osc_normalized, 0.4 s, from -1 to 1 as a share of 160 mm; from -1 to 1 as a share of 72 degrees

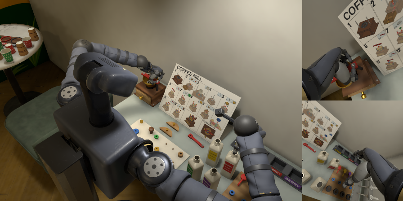R 441 -329 1140, 0 0 -100, 100 0 0, 96, tips 15 -12 123, 21 106 124, 4 106 125, -13 107 122, -28 104 102. L 640 317 946, 1 0 -100, -100 1 -1, 13, tips 17 -27 106, 17 -67 108, 6 -44 71, -10 -40 62, -22 -39 55. Base. Camera -221 -497 1939, 51 51 -70, 70 -71 -1

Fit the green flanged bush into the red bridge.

[0.000, 0.000, 0.000, 0.000, 0.000, 0.000, -1.00, 0.000, 0.000, 0.000, 0.000, 0.000, 0.000, 0.000, 0.000, 0.000, 0.000, 0.000, 0.000, 0.000, 0.000, 0.000, 0.001, 0.000, 0.052, 0.000, 0.000, 0.000, 0.72, 0.000, 0.000, 0.000, 0.000, 0.000, 0.000, 0.000, 0.001, 0.006, -0.001, -0.002, 0.006, -0.005, -0.002, 0.019, 0.000, 0.000, 0.000]
